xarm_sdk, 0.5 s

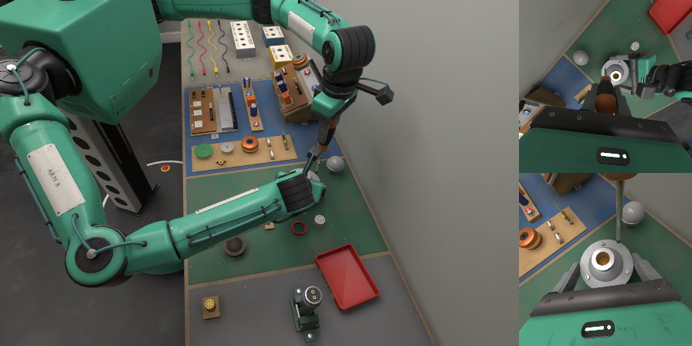R 673 -89 852, 1 70 -72, 100 -3 -1, 98. L 703 -56 1019, 0 1 -100, -40 -92 0, 29. Base. Camera 709 -579 1497, -19 59 -78, 95 32 0
right.set_servo_cartesian([673.2, -88.7, 852.4, -179.5, -44.3, 88.2])
right.set_gripper_position(754)
left.set_servo_cartesian([703.3, -55.8, 1018.9, -179.7, 0.3, -23.4])
left.set_gripper_position(222)
base.move(0.0, 0.0, 0.0)

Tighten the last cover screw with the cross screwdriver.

right.set_servo_cartesian([673.5, -87.6, 852.6, -179.5, -44.5, 88.4])
right.set_gripper_position(677)
left.set_servo_cartesian([713.6, -94.7, 1020.2, -179.7, -0.4, 40.7])
left.set_gripper_position(0)
